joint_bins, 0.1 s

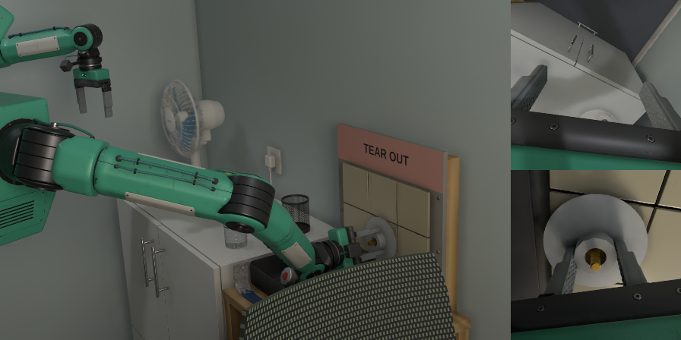R joints 67 55 -109 71 -40 -54 -145, 767 -561 136, 94 -34 0, 11 30 95, 45. L joints 116 47 -96 107 110 -97 60, 532 221 443, 0 0 -100, 0 100 0, 110. Torso joints 659. Base. Camera -658 -1472 822, 71 65 -28, 66 -75 -6

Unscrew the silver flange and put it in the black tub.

128 128 128 128 128 128 128 132 128 128 128 128 128 128 128 255 128 128 128 128
